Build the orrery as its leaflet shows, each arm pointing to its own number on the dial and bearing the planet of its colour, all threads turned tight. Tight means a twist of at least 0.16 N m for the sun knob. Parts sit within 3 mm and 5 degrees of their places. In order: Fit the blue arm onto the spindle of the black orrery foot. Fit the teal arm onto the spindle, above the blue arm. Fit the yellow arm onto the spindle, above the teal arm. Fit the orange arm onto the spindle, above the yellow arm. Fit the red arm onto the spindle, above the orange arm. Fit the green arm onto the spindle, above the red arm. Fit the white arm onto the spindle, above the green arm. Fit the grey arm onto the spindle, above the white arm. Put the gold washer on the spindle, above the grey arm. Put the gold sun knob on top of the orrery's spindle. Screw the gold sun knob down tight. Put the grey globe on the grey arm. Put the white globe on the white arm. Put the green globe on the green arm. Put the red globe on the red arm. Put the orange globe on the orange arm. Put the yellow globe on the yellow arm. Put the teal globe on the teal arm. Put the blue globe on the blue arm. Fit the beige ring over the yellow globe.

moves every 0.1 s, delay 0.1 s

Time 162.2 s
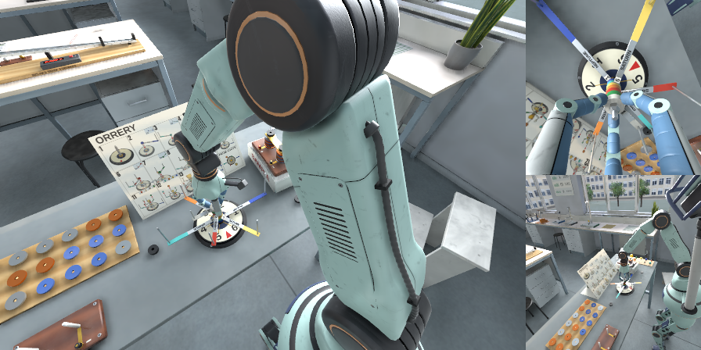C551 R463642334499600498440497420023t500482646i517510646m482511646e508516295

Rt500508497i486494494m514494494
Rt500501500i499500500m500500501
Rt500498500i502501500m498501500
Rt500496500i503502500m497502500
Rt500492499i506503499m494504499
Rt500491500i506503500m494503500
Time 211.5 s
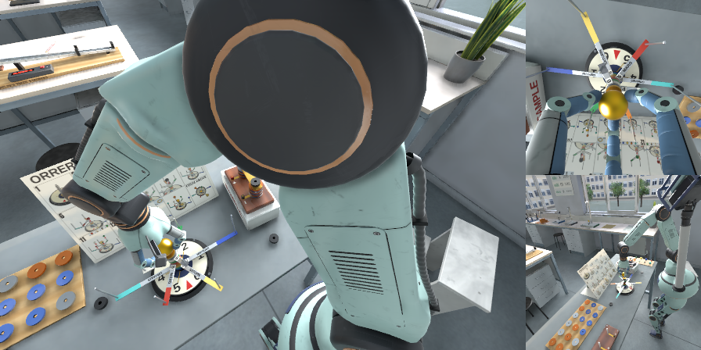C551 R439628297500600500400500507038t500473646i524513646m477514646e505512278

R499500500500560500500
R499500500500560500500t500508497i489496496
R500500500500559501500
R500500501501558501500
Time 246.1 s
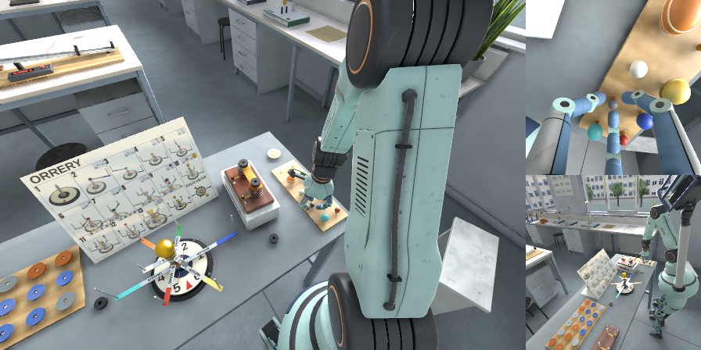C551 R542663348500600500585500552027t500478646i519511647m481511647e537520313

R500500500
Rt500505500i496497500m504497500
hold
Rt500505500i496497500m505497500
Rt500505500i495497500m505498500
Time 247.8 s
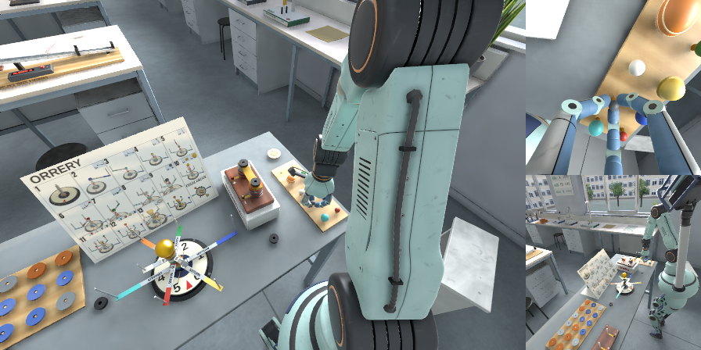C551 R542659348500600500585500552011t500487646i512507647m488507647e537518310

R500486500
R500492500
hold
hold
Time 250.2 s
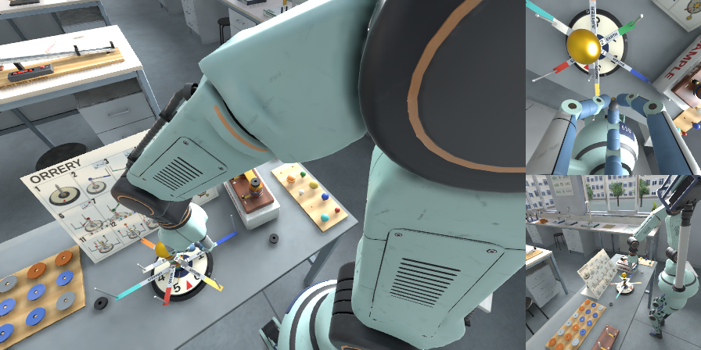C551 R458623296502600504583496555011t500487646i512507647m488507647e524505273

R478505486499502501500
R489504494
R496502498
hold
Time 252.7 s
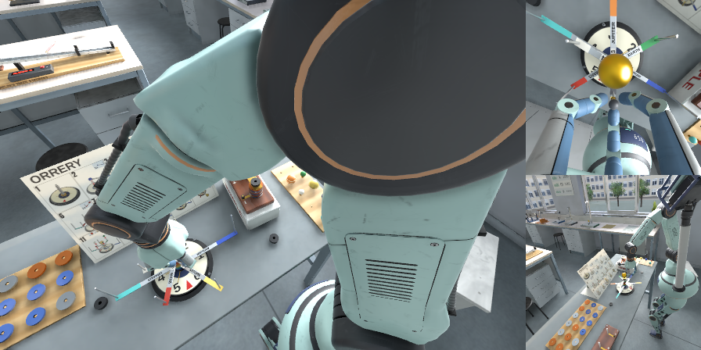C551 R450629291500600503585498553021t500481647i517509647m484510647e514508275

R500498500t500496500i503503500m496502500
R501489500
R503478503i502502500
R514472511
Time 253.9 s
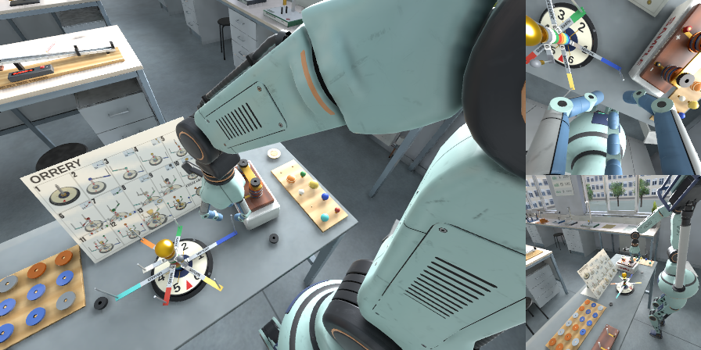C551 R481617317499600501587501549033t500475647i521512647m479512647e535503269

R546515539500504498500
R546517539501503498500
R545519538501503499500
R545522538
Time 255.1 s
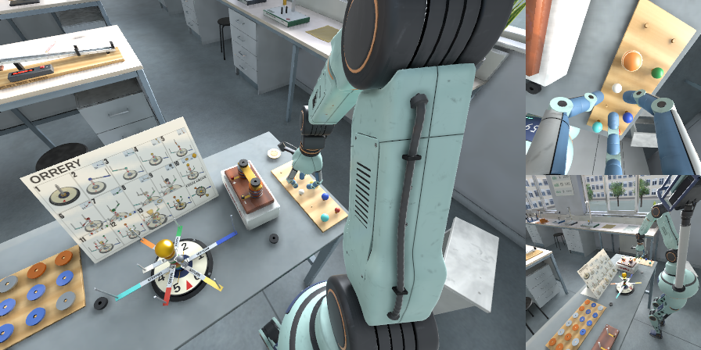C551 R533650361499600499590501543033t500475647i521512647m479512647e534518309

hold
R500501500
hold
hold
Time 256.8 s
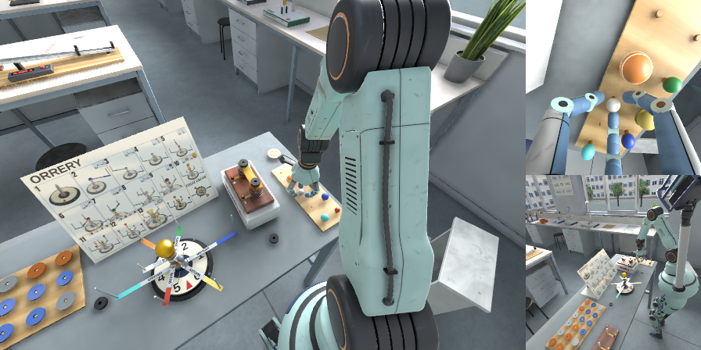C551 R534662361500600500590500544028t500478647i519511647m480511647e533523318

Rt500505500i495497500m505497500
Rt500505500i495497500m505497500
Rt500505500i495497500m505497500
Rt500502499i497498498m503498498
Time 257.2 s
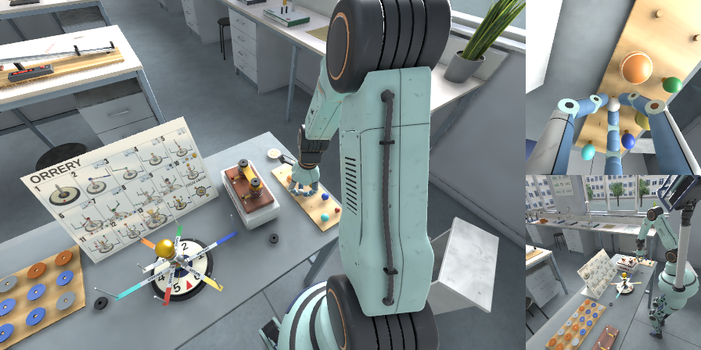C551 R534662361500600500590500544018t500483647i514509648m485508648e533523318

Rt500503498i495497497m506497497
hold
Rm505498497
R500498500
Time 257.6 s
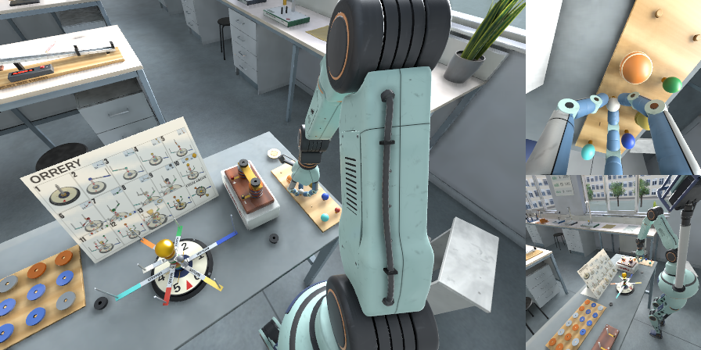C551 R534662361500600500590500544017t500483647i514508647m486508647e533523318

R500494500
R500488500
R500483500
R500481499
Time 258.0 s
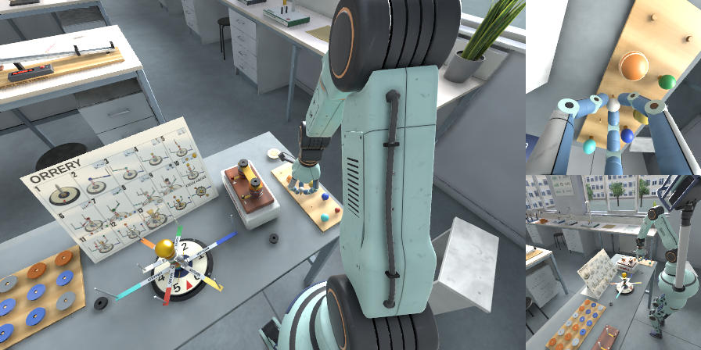C551 R534658361500600500590500544017t500483647i514508647m486508646e533522316

R500483500m504497499
R500489500
R500495500
hold
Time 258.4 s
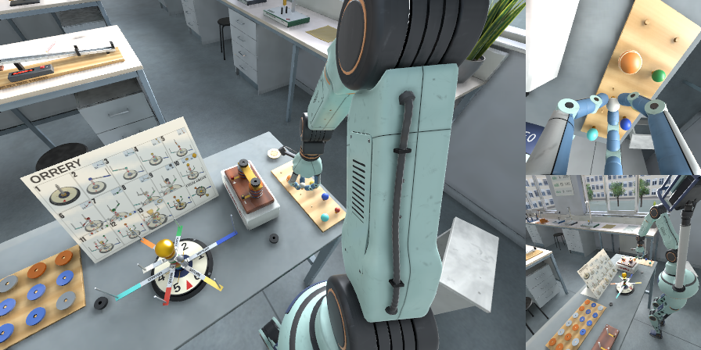C551 R534652361500600500590500544017t500483647i514508647m486508647e534518310

hold
hold
R498490499
R495477497500498500500
R487467490500494500500
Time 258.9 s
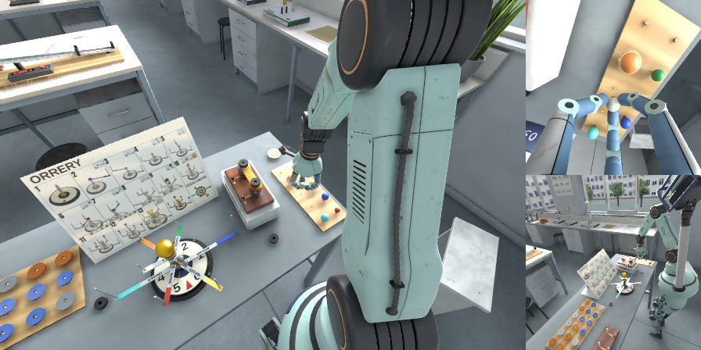C551 R533650361500600500590500544017t500483647i514508647m486508647e534517309

R478461484499491500500
R469461479499487500500
R463466475499483500500
R458470472499481500500
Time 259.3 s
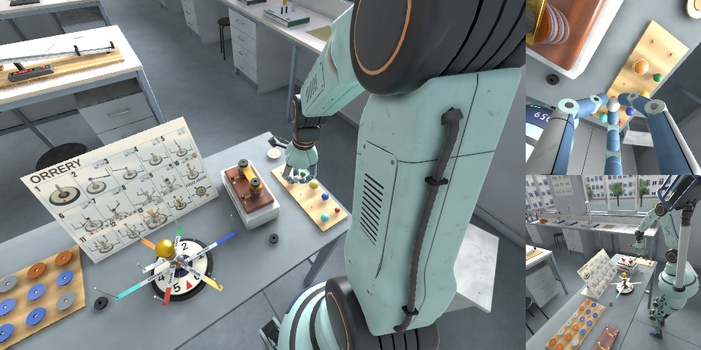C551 R522632354500600500581500558017t500483647i514508647m486508647e531508290

R456474471499480501500
R454478470498478501500
R454481469498477501500
R453483469498477501500
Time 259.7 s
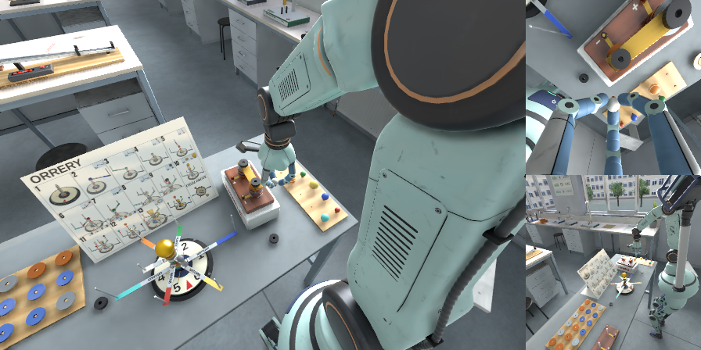C551 R505622342500600499562500578017t500483647i514508647m486508647e531505280

R451485468498476501500
R451487468498476501500
R450489467499476502500
R451492468499476502500
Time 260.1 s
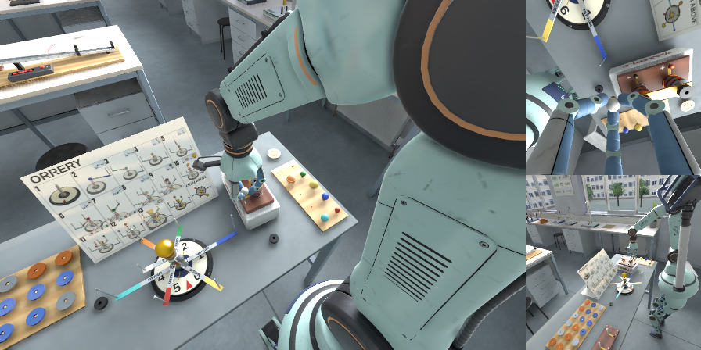C551 R484615328501600498531501595017t500483647i514508647m486508647e531504274

R450493468498476502500
R449495467498477501500
R449497466498478501500
R450500467498479502500
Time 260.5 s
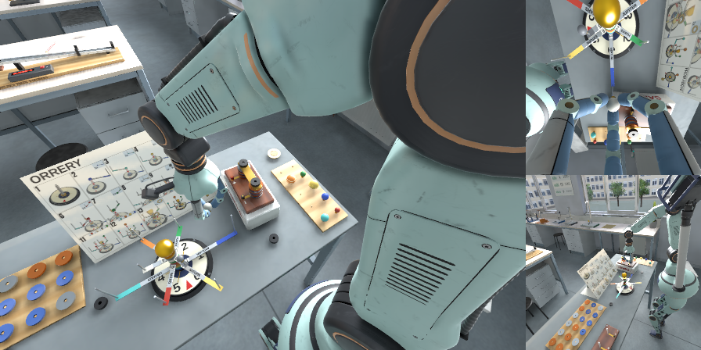C551 R460612312501600497492503600017t500483647i514508647m486508647e523506275

R450502468499480502500
R451506468499481502500
R451511468498482502500
R455517470498484502500
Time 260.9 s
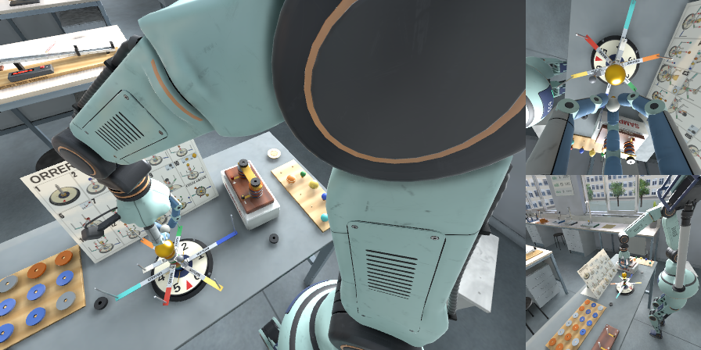C551 R441613300500600497466503594017t500483647i514508647m486508647e514508276

R463522475499487501500
R475523484499491501500
R488520493
R496512498500499501500
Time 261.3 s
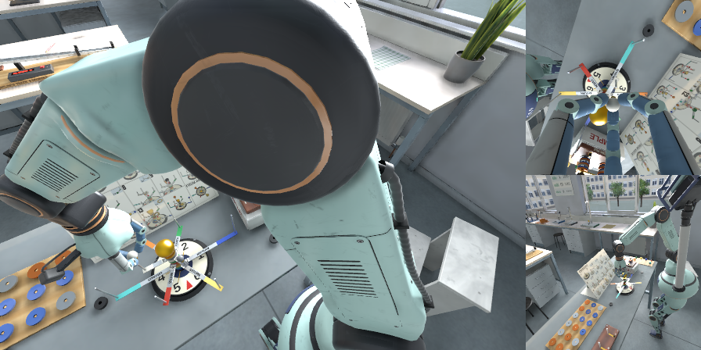C551 R426621289500600495448504585017t500483647i514508647m486508647e500514277

hold
hold
hold
R499503500
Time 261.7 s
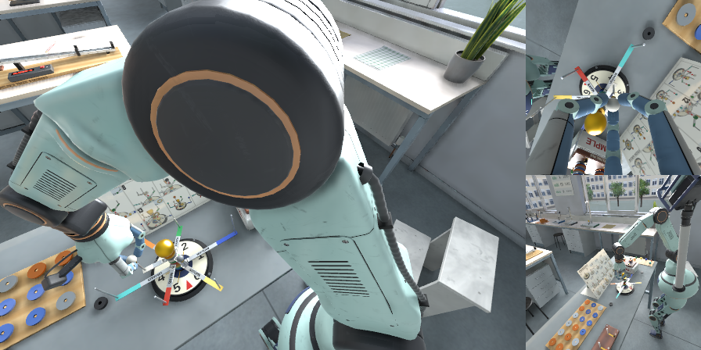C551 R425624288500600495447504585017t500483647i514508647m486508647e498515277

R499506499501500499500
R500507499
R500505500
R500504500
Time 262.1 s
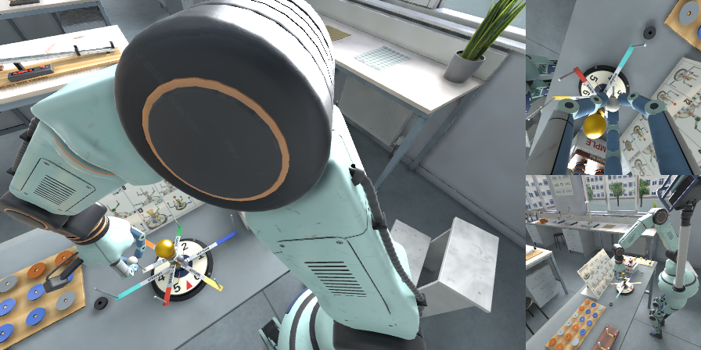C551 R425626288500600496447504585017t500483647i514508647m486508647e496516277

R500504500
R500504500
R500503500
hold
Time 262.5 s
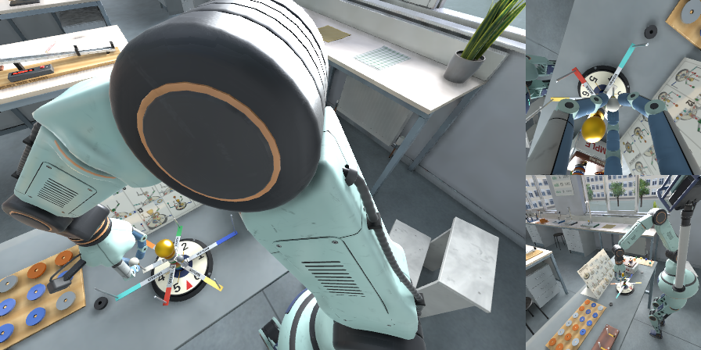C551 R424628288500600496448504585017t500483647i514508647m486508647e496517277

hold
hold
R500502500
R500503500499500501500t500502499i497498499m504498498
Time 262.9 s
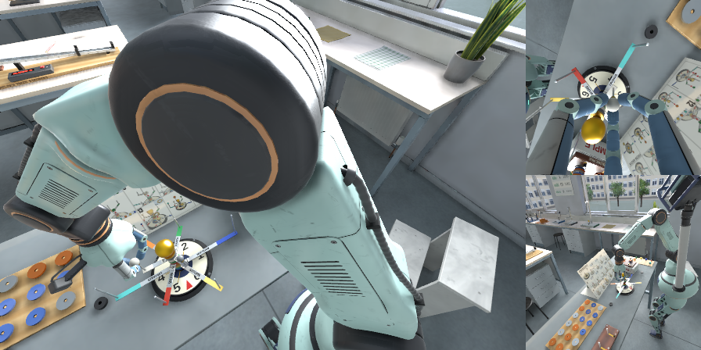C551 R424628288500600496448504585017t500483647i514508647m486508647e495517277

R500503500t500501500i499499500m501499500
Rt500499500i501501500m499501500
Rt500497500i503502500m497502500
Rt500495500i504503500m495503500
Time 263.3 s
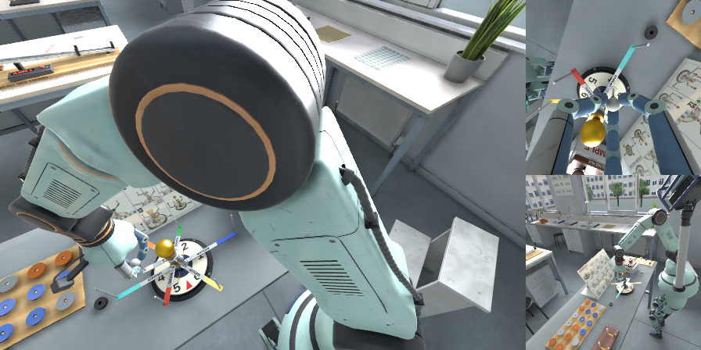C551 R424629288499600495448504585019t500482647i515509647m485508647e495517278

Rt500493500i506503500m494504500
Rt500496500
Ri503501499m498501499
R500498500t500499499i502501499m499501499
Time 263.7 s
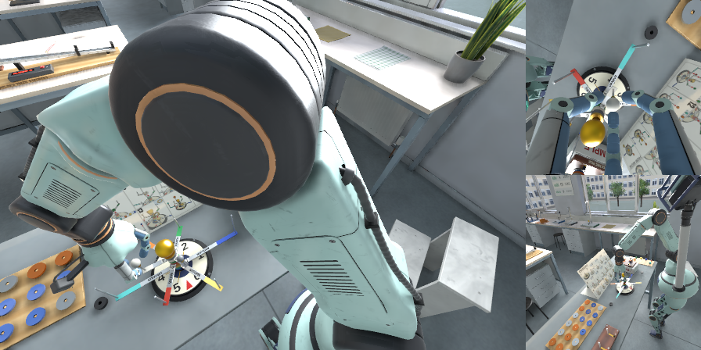C551 R424629288499600495448504585032t500476647i520512647m479512647e495517278

R501488501t500499500
R503477502i501501500
R513471510500501500500
R525470521500502500500
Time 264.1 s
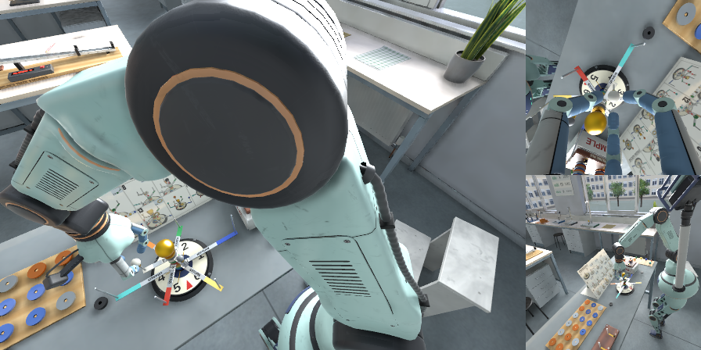C551 R426622289499600495448504585034t500475647i522512646m479512646e498515277

R536477530500504500500
R543484536501505499500
R546490538501506499500
R547495539501507499500
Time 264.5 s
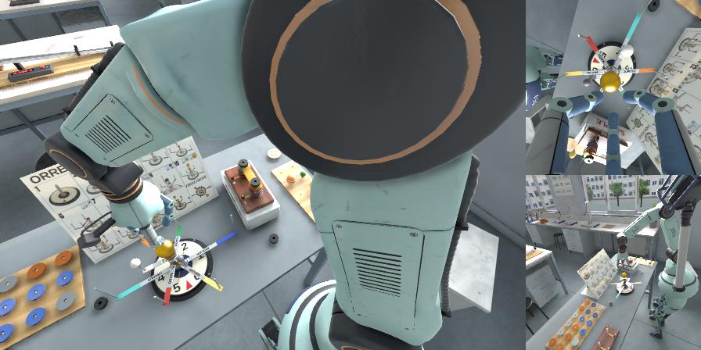C551 R442613303499600496453503588034t500475647i522512646m479513646e512509277

R548498540501508498500
R548501540501509498500
R548503540501509499500
R547505539501509499500
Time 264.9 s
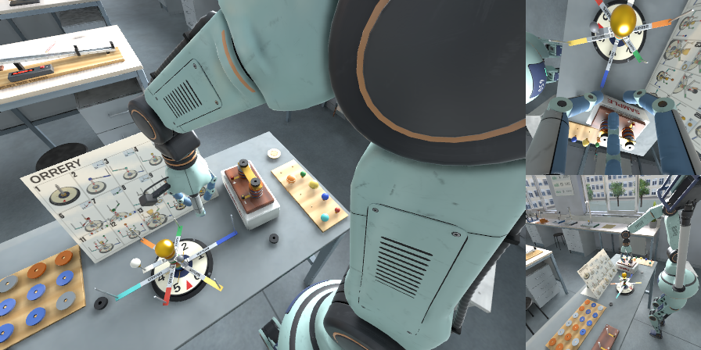C551 R463612320499600496464503593034t500475647i522512646m479513646e523506277

R548506540501510498500
R547508539501510498500
R547510539501510499500
R548512540501510499500
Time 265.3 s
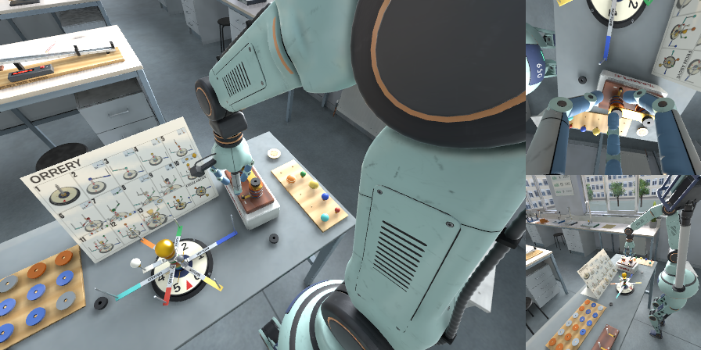C551 R486616340499600497480503598034t500475647i522512646m479513646e528506280

R546513539501510499500
R546515539502509498500
R546517539502508498500
R546519538501508499500
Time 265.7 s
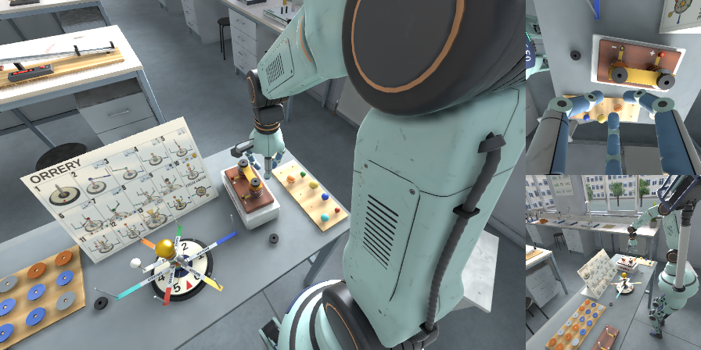C551 R504621354499600498492502600034t500475647i522512646m479513646e528508287

R545522538501507499500
R545525538501506499500
R543529536501506499500
R540534534502505499500
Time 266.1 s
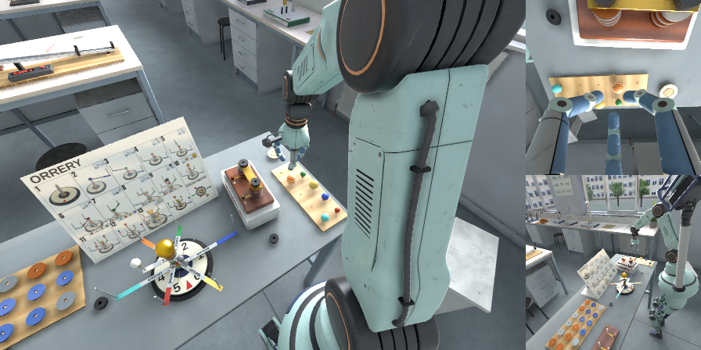C551 R523631370499600498502502600034t500475647i522512646m479513646e531513301

R533539528502503499500
R526541522501502499500
R515534514
R506526506
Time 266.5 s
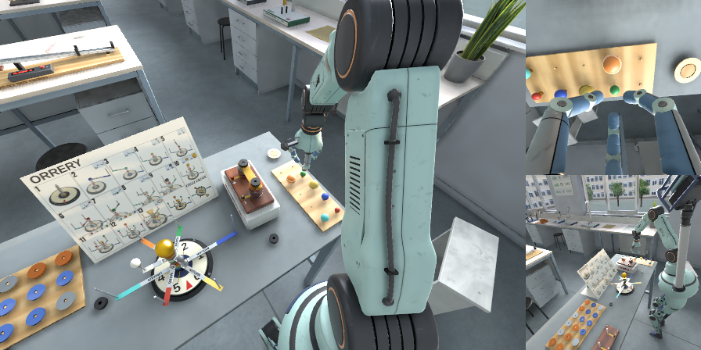C551 R537647381500600499507501600034t500475647i521513646m479513646e535523317

R502515502
hold
hold
hold
R500512500
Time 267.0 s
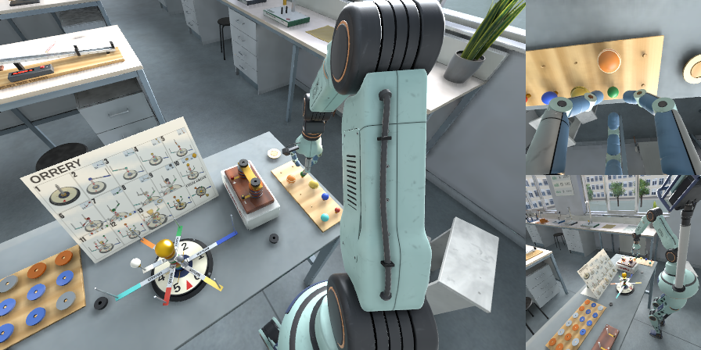C551 R538652382500600500507500600034t500475647i521513646m479513646e536527322

R500523499
R500523499
R500518500
R500510500
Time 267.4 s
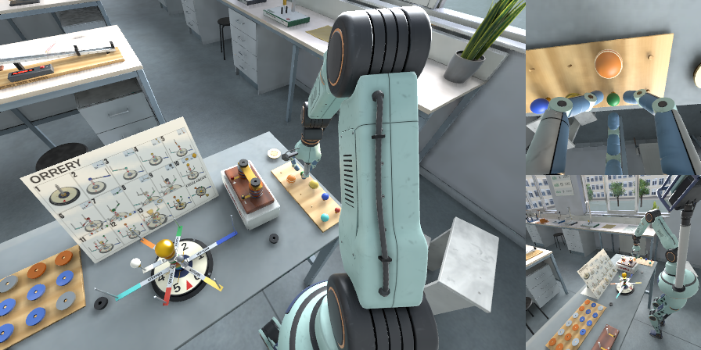C551 R538659382500600499507501600034t500475647i521513646m479513646e536530325

hold
hold
Rt500505500i496498500m504498500
hold
Rt500505500i496498500m504498500
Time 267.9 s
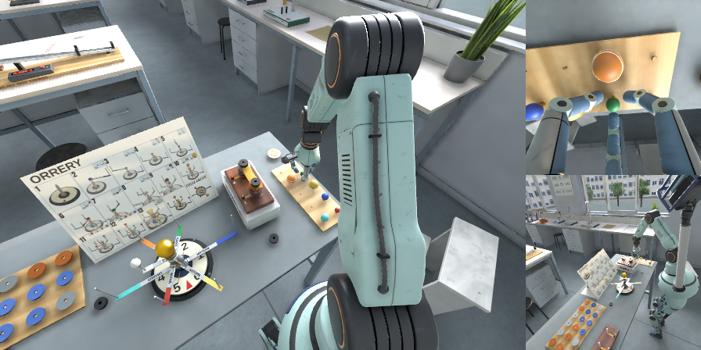C551 R538662382500600500507500600032t500476647i521512646m479512646e536532327

Rt500505500i496497500m504497500
Rt500505500i496497500m504497500
Rt500505500i496497500m504497500
Ri496498500m504498500
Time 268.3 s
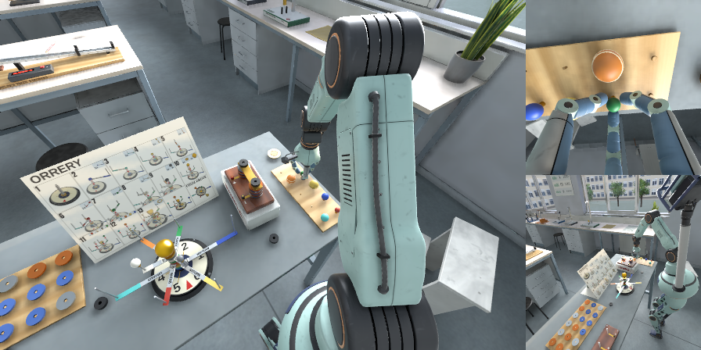C551 R538662382500600500507500600020t500482647i516509647m484509647e536532327

Rt500503498i496498498m503498498
Ri496498497m504497497
Rt500503498
Rm504498498
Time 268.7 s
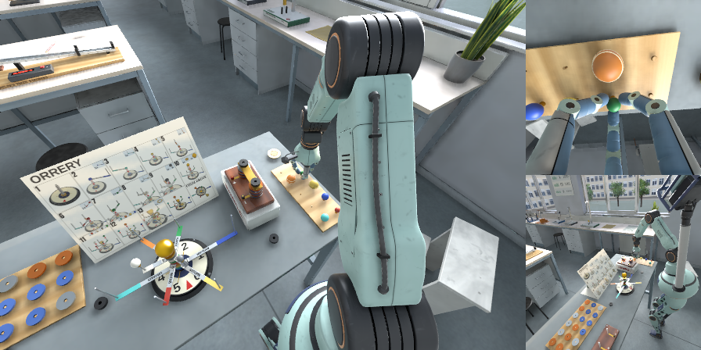C551 R538662382500600500507500600018t500483646i515509646m485508646e536532327

R500496500
R500491500
R500485500
R500481500
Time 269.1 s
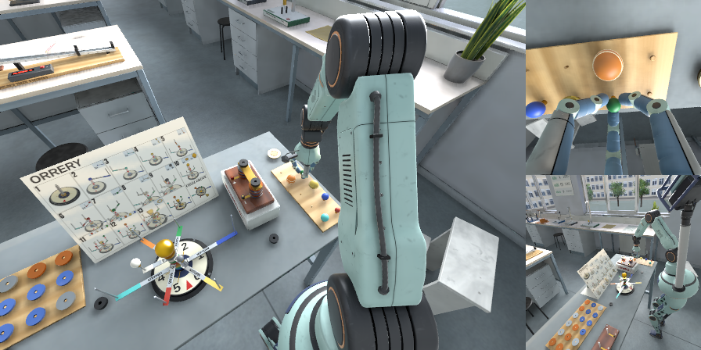C551 R538659382500600500507500600018t500484646i515509646m485509646e536530325

R500482500
R500485500
R500492500
hold
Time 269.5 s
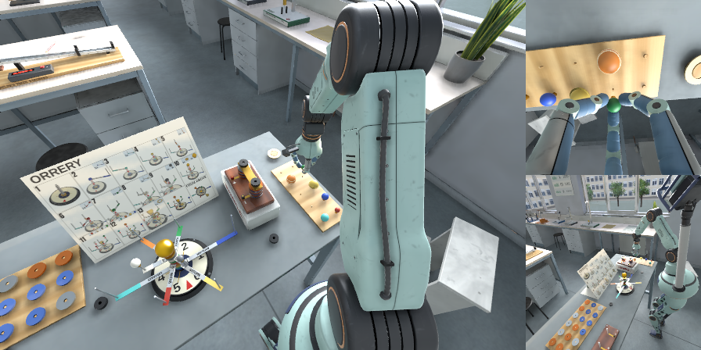C551 R538652382500600500507500600018t500484646i515509646m485509646e536526322

R500500500
hold
R500498500
R499489499
R496479497
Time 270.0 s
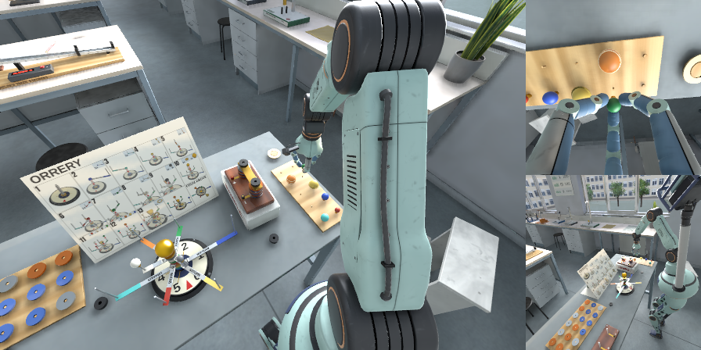C551 R538652382500600500507500600018t500484646i515509646m485509646e536526321

R488469491500501500500
R479462486
R470462480501500500500
R463467476
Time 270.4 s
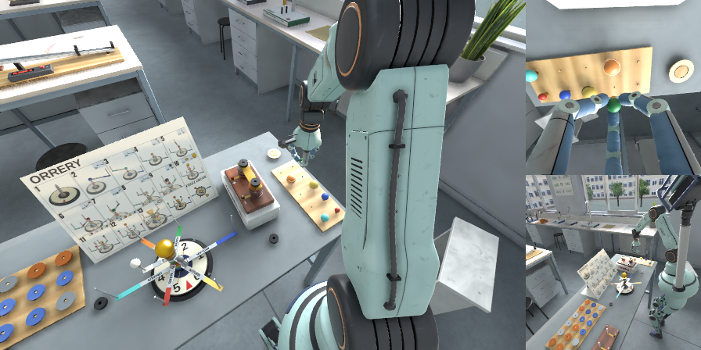C551 R532639379500600500508500600018t500484646i515509646m485509646e534519312

R458472473
R456477472
R455481471500499501500
R454483470500498501500
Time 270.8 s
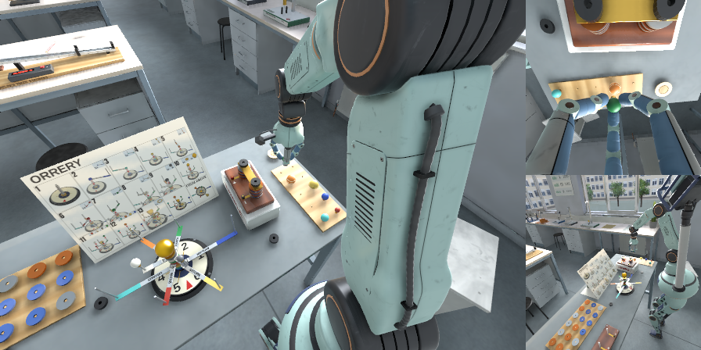C551 R512625365500600501507498600018t500484646i515509646m485509646e528510294

R454486470500498501500
R452489470500498501500
R451491468500497501500
R451492468500497501500
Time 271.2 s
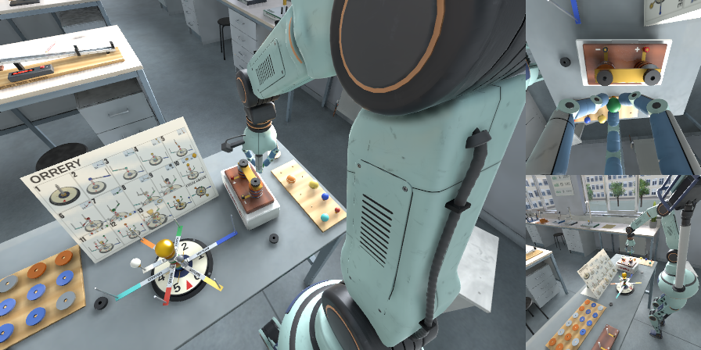C551 R494619354500600503505497600018t500484646i515509646m485509646e526508287

R451494469500497501500
R452496469500497501500
R451498469
R450500469500498501500
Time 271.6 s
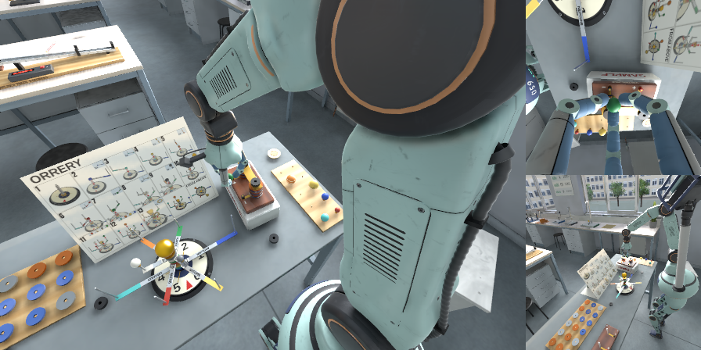C551 R473616340500600504500496600018t500484646i515509646m485509646e523507283

R450503469500498501500
R452506469500498501500
R455510472
R461513476
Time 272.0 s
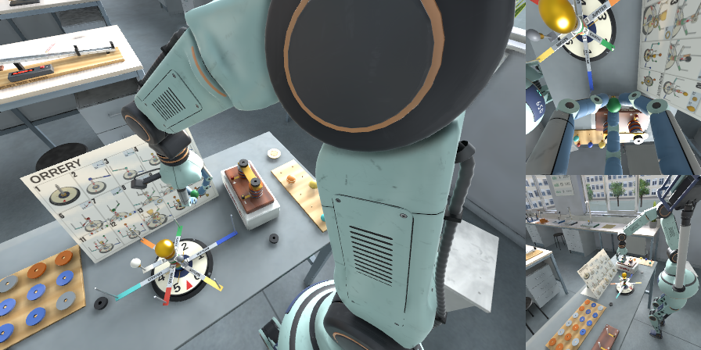C551 R452617326500600504497496600018t500484646i515509646m485509646e515510283

R473515483
R485515490
R493510496
Ri497498499
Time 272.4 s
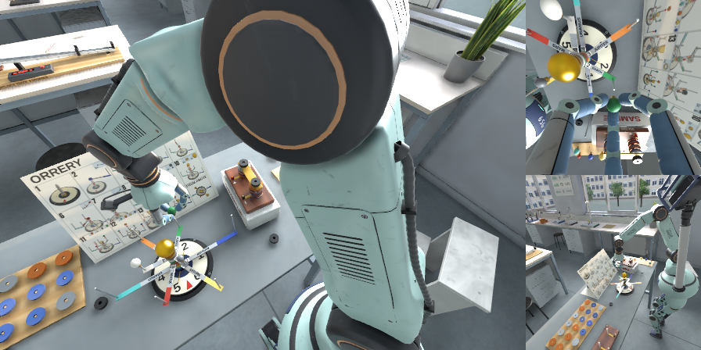C551 R440623318500600504497496600018t500484646i515509646m485509646e506513284

hold
hold
R499503501
R499506501501500500500
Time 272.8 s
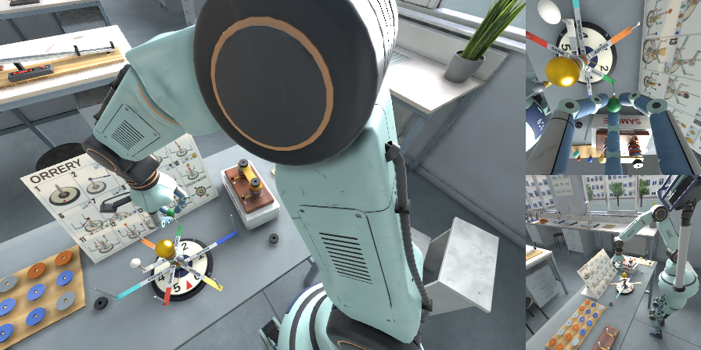C551 R439624318499600504497496600018t500484646i515509646m485509646e505513284

R499506501
R500505500
R500504500
R500503500
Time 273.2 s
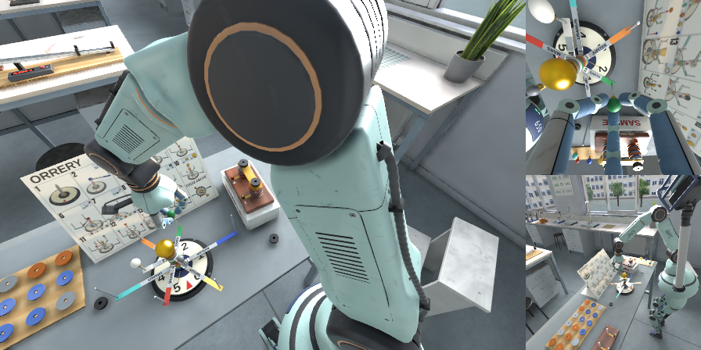C551 R439626318499600505497495600018t500484646i515509646m485509646e504514284

R500503500
R500504500
hold
hold
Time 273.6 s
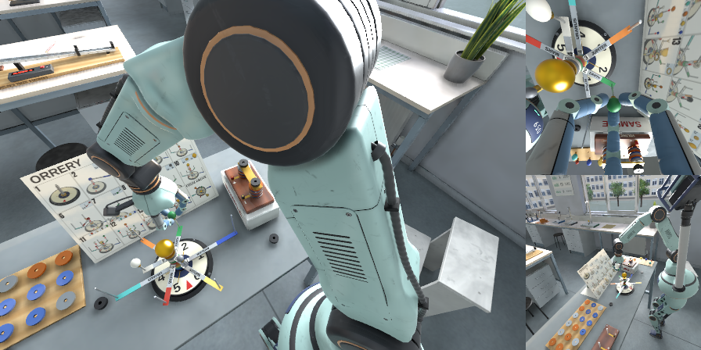C551 R439628318499600505497495600018t500484646i515509646m485509646e503515285

hold
R501501500500500501500
R501503500500500502500i497498499m503498499
Rt500501500i499499500m501499500
